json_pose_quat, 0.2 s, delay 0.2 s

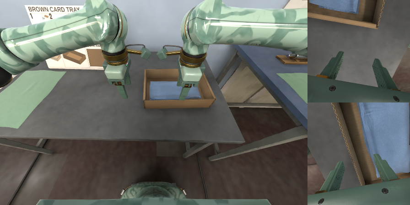R 507 -106 104, 0 1 -100, 100 -3 0, 62. L 514 105 106, -1 0 -100, -100 4 1, 62. Base. Head 0 54. Camera 238 -1 399, 58 0 -81, 0 -100 0
{"right": {"position": [0.507, -0.106, 0.104], "rotation": [0.006, -0.716, -0.698, -0.003], "gripper": 0.062}, "left": {"position": [0.514, 0.105, 0.106], "rotation": [0.001, 0.692, -0.722, -0.003], "gripper": 0.062}, "base": [0.000, 0.000, 0.000], "head": [-0.001, 0.949]}

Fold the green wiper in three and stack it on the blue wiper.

{"right": {"rotation": [0.005, -0.716, -0.698, -0.003]}, "left": {"position": [0.514, 0.106, 0.106], "rotation": [0.002, 0.692, -0.722, -0.002]}, "base": [0.000, 0.097, 0.002]}
